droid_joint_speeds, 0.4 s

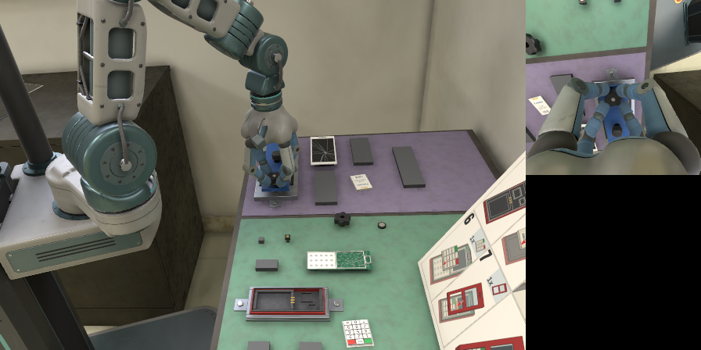R joints 61 -85 10 127 0 43 -88, 418 -21 55, 0 0 -100, -37 93 0, 27, tips 0 -22 157, 20 0 157, 0 24 157, -21 0 157. Torso joints 538. Base. Camera 260 -788 579, 14 82 -55, 97 -23 -9

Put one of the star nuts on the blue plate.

[-0.10, 0.10, -0.06, 0.07, 0.01, -0.01, 2.06, 0.92, 0.000, 0.000, 0.000, 0.000, -0.003, 0.000, 0.000, 0.000, 0.000, -0.002, -0.003, 0.000, 0.000, 0.000, 0.000, 0.000]
